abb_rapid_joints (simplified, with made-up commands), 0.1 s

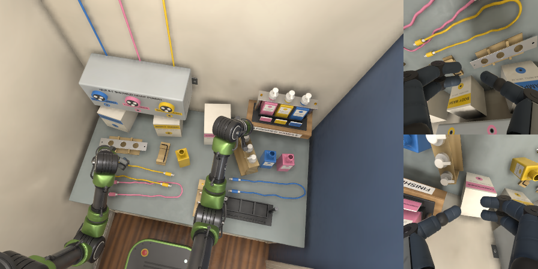R joints 2 39 95 -28 -99 -129, 704 -275 1118, 21 11 -97, -48 88 -1, 28, tips 0 -23 129, 12 22 131, -12 22 131. L joints -9 8 120 -33 -99 -119, 544 204 996, 21 -12 -97, 48 88 0, 27, tips 0 23 129, 12 -22 131, -12 -22 131. Torso joints 654. Base. Camera 252 -227 2173, 37 8 -93, 19 -98 -1
T_ROB_R: MoveAbsJ [2.1,38.8,94.8,-27.9,-99.0,-128.8], v10, fine, tool0;
T_ROB_R: g_MoveTo 27.6;
T_ROB_R: Set_thumb [0.0,-22.8,129.3];
T_ROB_R: Set_index [11.5,22.0,130.6];
T_ROB_R: Set_middle [-11.5,21.8,130.6];
T_ROB_L: MoveAbsJ [-8.5,8.3,120.5,-33.4,-98.9,-119.1], v10, fine, tool0;
T_ROB_L: g_MoveTo 27.3;
T_ROB_L: Set_thumb [0.0,22.8,129.5];
T_ROB_L: Set_index [11.5,-21.6,130.7];
T_ROB_L: Set_middle [-11.5,-21.6,130.7];
Set_torso [654.0];
Set_base [0.0,0.0,0.0];

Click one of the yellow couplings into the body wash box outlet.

T_ROB_R: MoveAbsJ [2.4,38.8,94.9,-27.6,-98.9,-128.9], v100, fine, tool0;
T_ROB_R: g_MoveTo 28.0;
T_ROB_R: Set_thumb [0.0,-23.0,129.4];
T_ROB_R: Set_index [11.5,22.3,130.7];
T_ROB_R: Set_middle [-11.5,22.1,130.7];
T_ROB_L: MoveAbsJ [-8.9,8.4,120.5,-33.7,-99.1,-119.0], v150, fine, tool0;
T_ROB_L: g_MoveTo 27.8;
T_ROB_L: Set_thumb [0.0,23.0,129.6];
T_ROB_L: Set_index [11.5,-22.0,131.2];
T_ROB_L: Set_middle [-11.5,-22.0,131.2];
Set_base [2.4,19.8,-0.3];
